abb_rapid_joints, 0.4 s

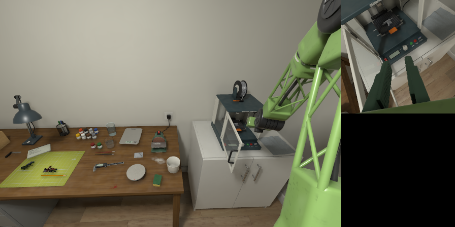R joints 9 25 130 -2 -22 1, 798 -113 390, 73 -10 -68, -14 -99 0, 25. Torso joints 713. Base. Camera 28 214 906, 83 18 -53, 21 -98 0
MoveAbsJ [9.0,24.7,129.9,-2.0,-21.9,1.0], vmax, fine, tool0;
g_MoveTo 24.9;
Set_torso [712.8];
Set_base [0.0,0.0,0.0];

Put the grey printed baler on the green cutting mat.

MoveAbsJ [13.1,32.8,122.2,-29.4,-25.3,16.3], vmax, fine, tool0;
g_MoveTo 55.9;
